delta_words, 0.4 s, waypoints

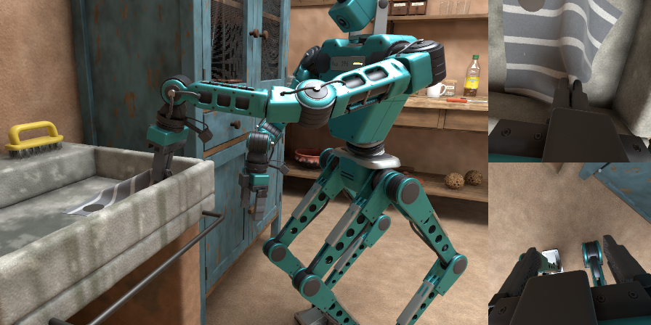R 28 433 1052, -8 100 -2, -36 -1 93, 94. L -197 263 850, -25 96 11, 39 0 92, 7. Camera 990, 0 26 97, 100 -1 0

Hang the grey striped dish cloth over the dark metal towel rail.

R right 0 L right 23 up 137 near 36 tipright 1 close 1
